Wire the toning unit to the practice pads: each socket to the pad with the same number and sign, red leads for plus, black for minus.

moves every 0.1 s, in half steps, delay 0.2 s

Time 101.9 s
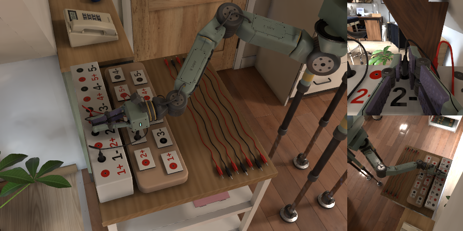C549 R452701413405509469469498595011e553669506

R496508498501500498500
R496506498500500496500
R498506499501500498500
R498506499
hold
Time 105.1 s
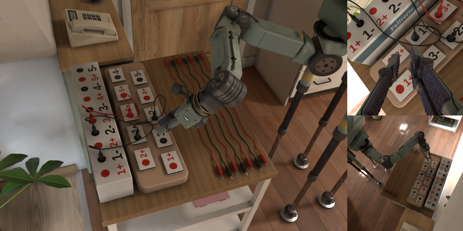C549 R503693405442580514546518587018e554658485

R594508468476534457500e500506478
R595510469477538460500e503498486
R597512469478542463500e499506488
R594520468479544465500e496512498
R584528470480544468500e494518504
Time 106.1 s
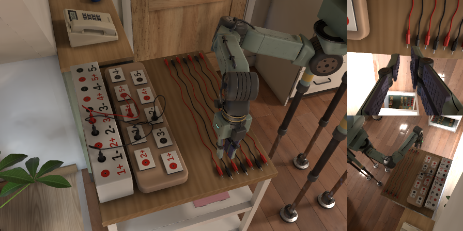C549 R545702391500600495594502534018e553664481

hold
hold
R497512507
R493528514498500499500
R491546522
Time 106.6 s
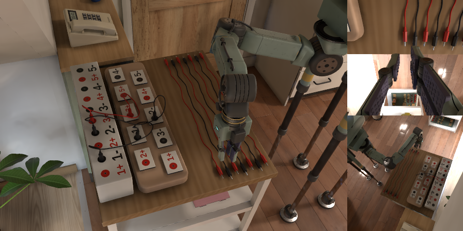C549 R546704391502600494595500531018e552667482

R490558524498500499500e493530537
R491566522498500499500
R492566516498500499500
R496562509498500499500
R498556504
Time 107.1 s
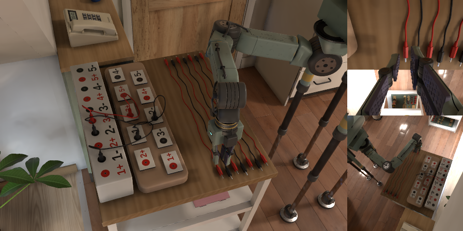C549 R544717396503600492595500530018e550673489

R499536502e498518508
R500522500e500506509
R500510500
hold
hold
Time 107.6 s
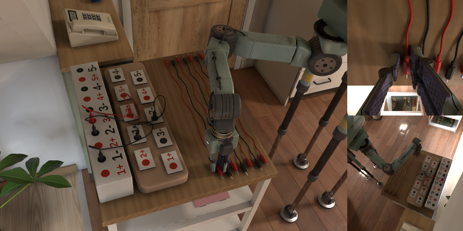C549 R543728397503600491595500530017e549680492

R500504500500500500482
hold
hold
hold
hold
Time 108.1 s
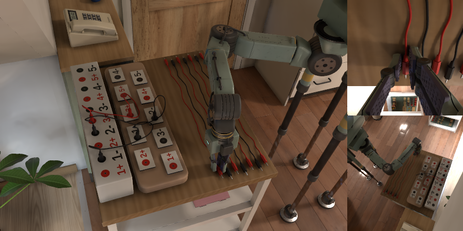C549 R543728397503600491595499530010e549680491

hold
hold
hold
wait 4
R497498501501498503500
R496488505504494506500
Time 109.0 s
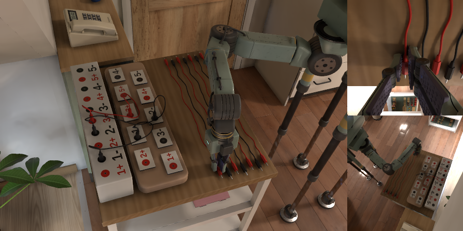C549 R543728397503600491595499530009e549680492

R494468508511486514500
R488448512520476523500
R481438515525468530500
R474436516526464533500e517424475
R468438516526462533500e518432482
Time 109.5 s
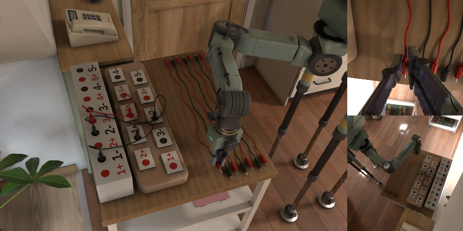C549 R541720399491600501590508543009e550674489

R463440513524460532500e518442486
R462446510522458528500
R461452508520458528500
R457454506520456528500
R456460503520456528500
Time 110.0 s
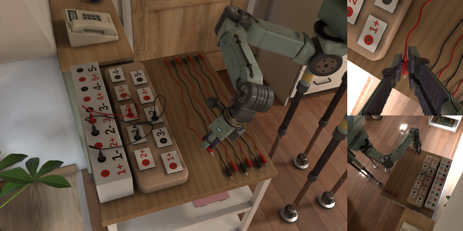C549 R532705403462592513565517574009e554658485

R453466501520456528500e513470520
R451470501518456527500e508480524
R450474498517456528500e499504530
R449480495514456531500e492522534
R446486492512458535500e488536539
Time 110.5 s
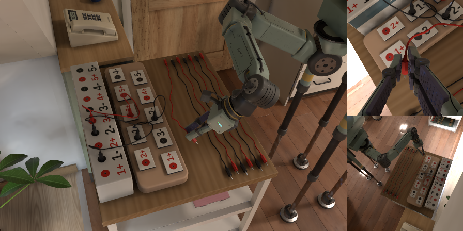C549 R520695403437577507527513595009e557651488

R443490490510460538500e487540540
R440500486507462541500e486550542
R438510485503466544500e489548541
R436524485500470547500e492544539
R442536483494476548500e491548527
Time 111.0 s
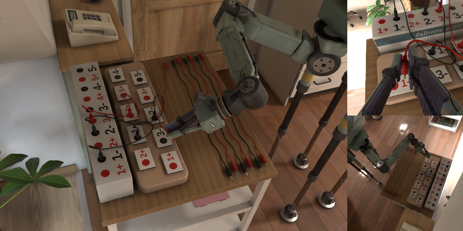C549 R505693401416552487488505599009e554660498

R454548484492480545500
R467556486490486539500
R478554491493492528500
R487546494496496513500
R495528497
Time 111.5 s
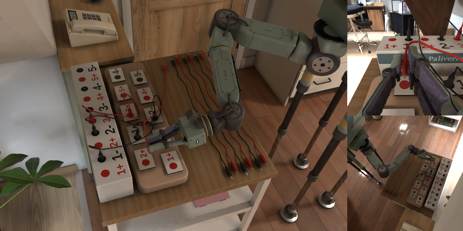C549 R493704397406516470469500595009e552673504

hold
hold
hold
R500502500
R500508500502500501500
R500512500504500502500
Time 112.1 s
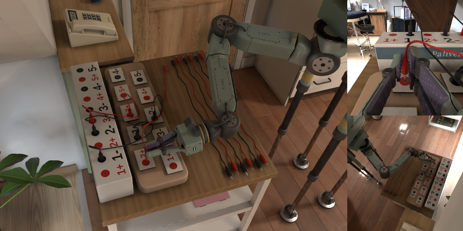C549 R491709396406512468468500595009e551679503

R498512499
R498508499502500501500
R496506498
R496506500
R496506500
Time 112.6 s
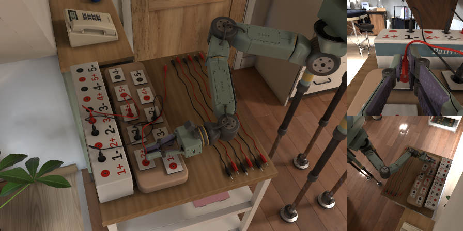C549 R491711396406512469468498595009e551680502

R497508501
R500512500
R502514501
R502514501
R502514501
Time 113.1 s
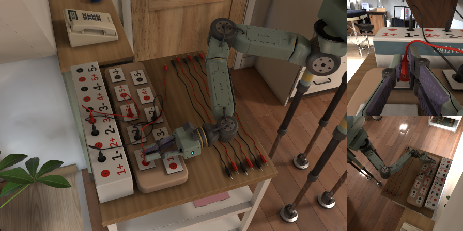C549 R490713396406511469468498595009e551681502

R500516500502500496500
R500520500
R500522500501500494500
R500522500
R500524500503500493500
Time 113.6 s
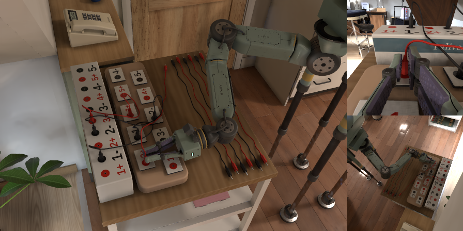C549 R491715396406511469468498595009e550683502

R498528499
R498532499503500490500
R498538499
R498542499
R498546499505500489500
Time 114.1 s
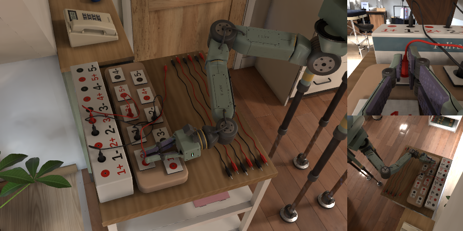C549 R491715396406511469468499595009e550683502

R498548499
R496506498500500500500
R496502498
hold
hold
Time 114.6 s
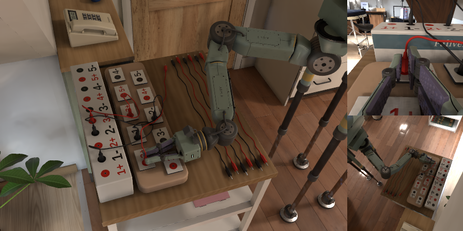C549 R491716396406511469469498595009e550684501

hold
hold
R496498498
R496494498
R496492498
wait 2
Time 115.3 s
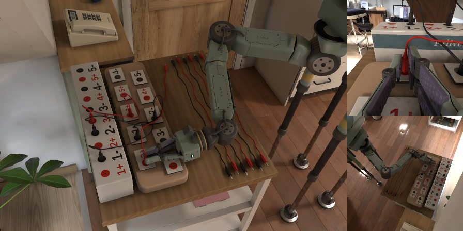C549 R490716396406512469469498595009e550684502

R500500500500500500500
hold
hold
hold
R500498500500500500510
R498496499499500502508
R498494499
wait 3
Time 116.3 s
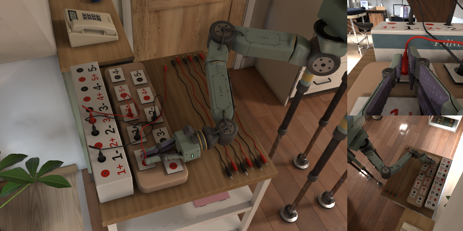C549 R490716396406512469469498595009e550684502

hold
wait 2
R502500501
R512496503
R530488512500496500500
R540474522500486500500
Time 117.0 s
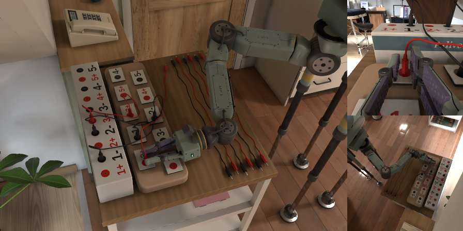C549 R490716396406512469469498595017e550683502

R541456535503468499500
R535446548504454500500
R527444560505446498500
R520452565506444496500
R517456570509444495500
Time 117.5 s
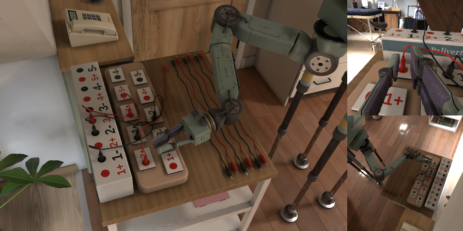C549 R499707403414513451451497587017e556675520

R513460578509444495500
R510464585512446493500
R506470592516448490500
R506474597520450487500
R506478603524452487500
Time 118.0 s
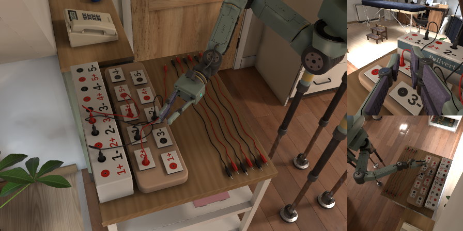C549 R503696422447521418416494553017e579662549

R503482608531454486500e521466499
R501488612536458486500e504484495
R500496614542466487500e495496493
R499500615547474490500e489500490
R497504621553480492500e487500489
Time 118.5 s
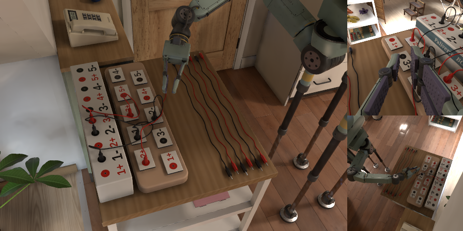C549 R505691449487546412401497514017e588653552

R497508621554486495500e487498489
R496512618555492496500e491498491
R496516614556498498500e492502494
R495518611556504498500e495504497
R495520611557508501500e496506500
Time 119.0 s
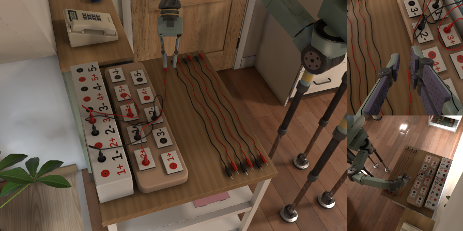C549 R505692479503580440400502498017e586653551

R495524606555510500500e498502499
R495528598554512499500e499498497
R496532582549514499500e499488493
R497532561540512500500e500486491
R500530538529510501500
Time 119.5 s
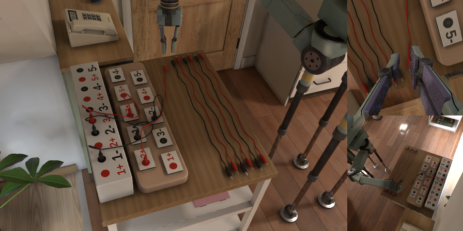C549 R504698507500599484400501506017e586654551

R498520517515506501500
hold
R500502500503500499500
hold
hold
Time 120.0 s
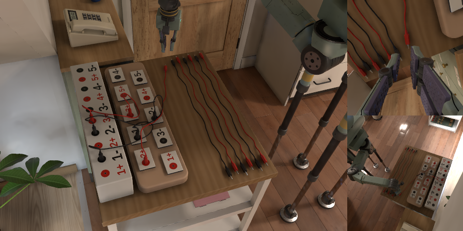C549 R504704516500600505401499513017e585652550

hold
R498514495500496500500
R495528488500492500500
R493546483500486500500
R492558480498480499500
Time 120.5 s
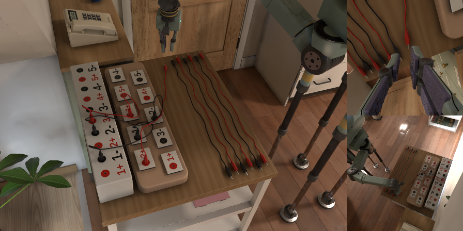C549 R504705515500600506401499512017e585652549

R495566482498478499500
R495568487500478500500
R497560492499484502500
R499552497499490502500
R500538500500494500500
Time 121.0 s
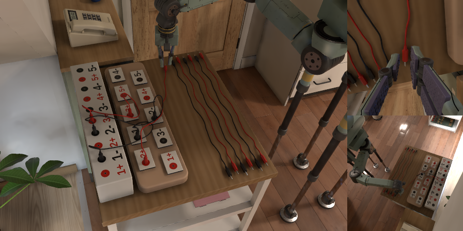C549 R502720511500600506400500496017e582660550

R500522500
R500510500
hold
hold
R500506500500500500482
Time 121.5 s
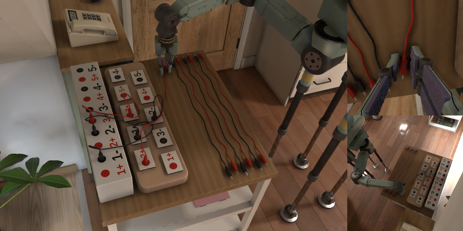C549 R502728511499600506400500490017e581664551

hold
hold
hold
hold
hold
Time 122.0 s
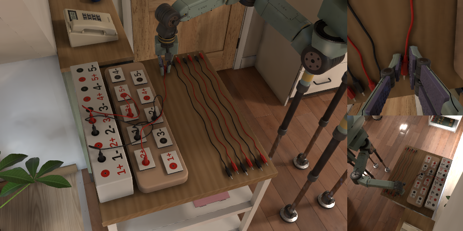C549 R501728511498600505400499490011e581664552

hold
hold
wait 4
R503498499498498495500
R503486493495494493500
R503462479486486487500
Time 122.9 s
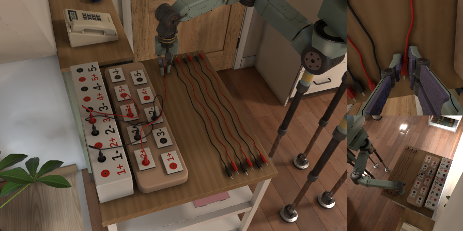C549 R501728511498600505401499490010e581664552

R503440462476476477500
R507430445467472466500
R510430429463474462500
R512430417461482461500
R513434409459492460500e447502430
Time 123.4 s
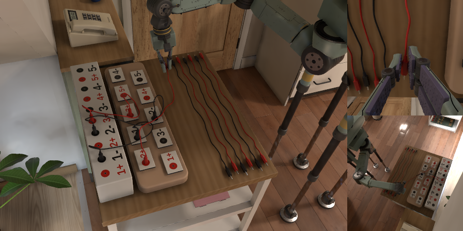C549 R503717503515598490404512474010e575665546

R512440406456506463500e460504445
R508444406456520467500
R504454413457530475500
R500460418456536481500
R496466422458542486500
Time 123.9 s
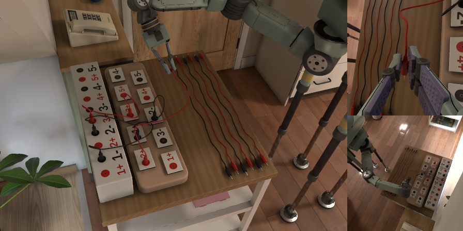C549 R505701480544578456412529464010e564668532

R492470425460546491500
R489474430464548496500
R485476435464550500500e548540566
R482480436466552506500e550536562
R479482434469552509500
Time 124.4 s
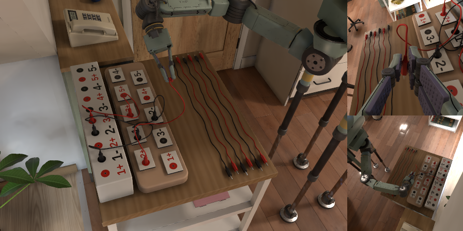C549 R504692460528551419406530486010e569678543

R475484432472552511500
R472486433473554514500
R469488431476556517500
R464488432481556520500
R460492427486554520500
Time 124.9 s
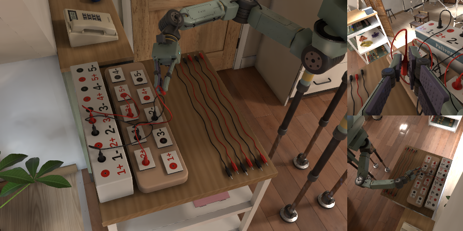C549 R498688442484528405406524523010e579685554

R458496426490552520500e477346438
R449500422493554519500e460328390
R437506425500558518500e447360357
R423512425506562516500e434424343
R411522428510562512500e424490345
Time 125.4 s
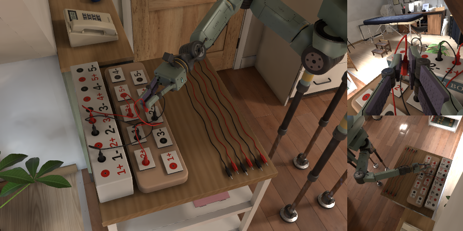C549 R487686422439510421423514562010e574660543

R408530433512558508500e423544360
R413536446513548504500e434574384
R428536465511534501500e455568409
R448528479507518499500
R469516490
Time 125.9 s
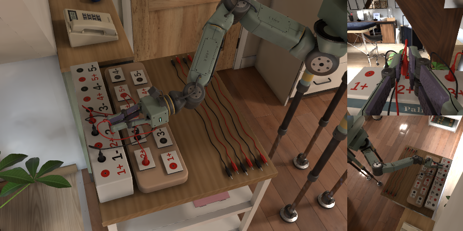C549 R464691404408507461461502592010e556659507

hold
R497500501
hold
hold
R500502500501500503500
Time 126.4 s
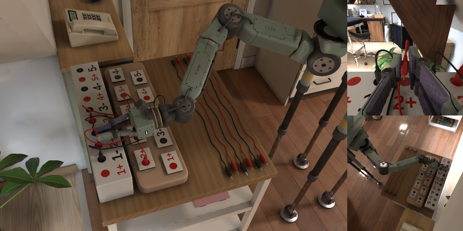C549 R457695401406508468468500595010e553665499

R500506500505500504500
R500510500507500503500
R497510501505500503500
R496506500
R496506498
R496506498
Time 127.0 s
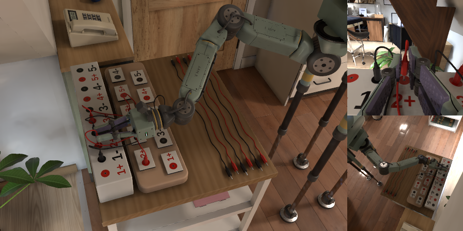C549 R456697401405507469468496595010e553666498

R498508499
R500510500
R500510500
R500514500
R500516500
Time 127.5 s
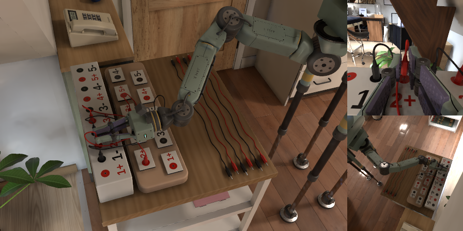C549 R456699401405507468468495595010e552667498

R500520500502500496500
R500518500
R498522499503500495500
R498526499
R498528499503500493500
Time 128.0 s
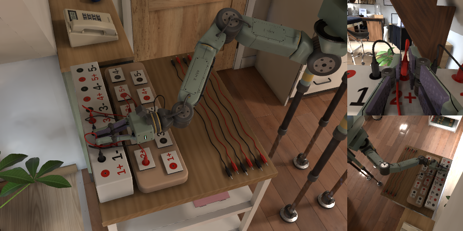C549 R456700401405506469468495595010e552669497

R498534499
R498536499503500490500
R498540499
R496538498
R496542498
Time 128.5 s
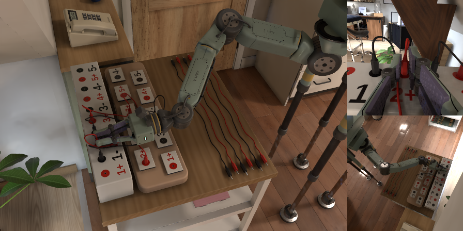C549 R456701401405507469468495595011e552669497

R496548498
R496550498
R496552498
R498552499
R498552499
